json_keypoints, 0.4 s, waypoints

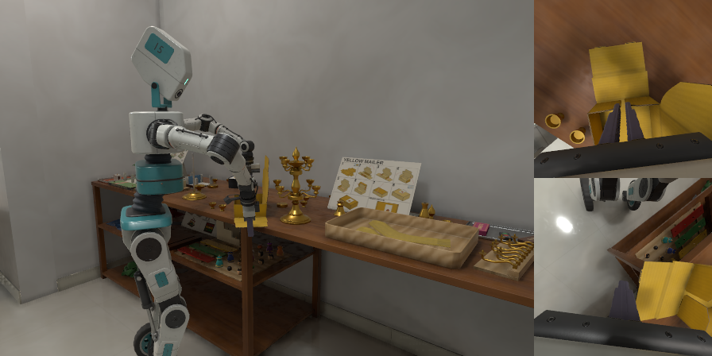R 395 -208 -16, 17 33 -93, 25 90 36, 0. L 511 179 72, 1 0 -100, 96 -26 1, 12. Base. Camera -58 -1588 483, 35 92 -17, 93 -36 0
{"right": {"points": [374.9, -248.0, 95.2, 392.3, -217.5, -20.0, 397.2, -199.5, -12.7]}, "left": {"points": [510.2, 179.3, 192.4, 526.5, 175.2, 72.5, 495.6, 183.6, 72.3]}, "base": [0.0, 0.0, 0.000]}

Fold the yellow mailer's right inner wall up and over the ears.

{"right": {"points": [382.6, -224.1, 100.3, 398.5, -195.5, -15.6, 403.7, -177.4, -8.7]}, "left": {"points": [510.3, 181.0, 180.4, 527.4, 175.8, 60.4, 493.0, 185.3, 60.4]}}
